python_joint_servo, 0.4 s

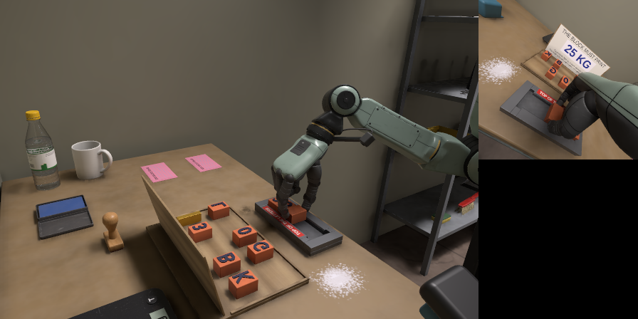R joints 15 -6 122 23 -86 -35, 493 -16 48, 0 0 -100, 91 41 0, 24, tips 19 26 149, 20 84 150, 8 54 76, -14 51 67. Torso joints 757. Camera 700 665 464, -10 -92 -39, -99 10 1
arm.servo_j([0.266, -0.099, 2.121, 0.396, -1.503, -0.614])
arm.gripper.move(0.024)
arm.move_thumb(0.019, 0.026, 0.149)
arm.move_index(0.020, 0.084, 0.150)
arm.move_middle(0.008, 0.054, 0.076)
arm.move_ring(-0.014, 0.051, 0.067)
torso.move(0.757)

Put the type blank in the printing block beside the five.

arm.servo_j([0.275, -0.098, 2.104, 0.400, -1.490, -0.627])
arm.gripper.move(0.009)
arm.move_thumb(0.020, 0.037, 0.147)
arm.move_index(0.021, 0.074, 0.148)
arm.move_ring(-0.014, 0.051, 0.068)
